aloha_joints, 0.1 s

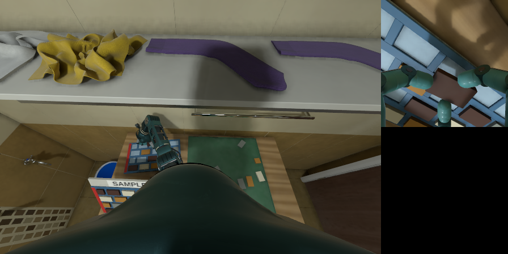R joints -26 30 61 40 -83 102, 470 275 46, -3 1 -100, 22 -97 -1, 36, tips 0 -25 136, 24 14 137, -24 14 137. Torso joints 752. Base. Head 0 57. Camera 100 0 833, 54 0 -84, 0 -100 0
[-0.461, 0.516, 1.071, 0.700, -1.452, 1.780, 0.25, 0.000, -0.025, 0.136, 0.024, 0.014, 0.137, -0.024, 0.014, 0.137, 0.752, 0.000, 0.000, 0.000, 0.001, 1.000]

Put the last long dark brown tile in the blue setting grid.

[-0.546, 0.585, 0.925, 0.689, -1.279, 1.853, 0.14, 0.000, -0.022, 0.134, 0.009, 0.010, 0.128, -0.009, 0.010, 0.129, 0.752, 0.000, 0.000, 0.000, 0.004, 1.000]
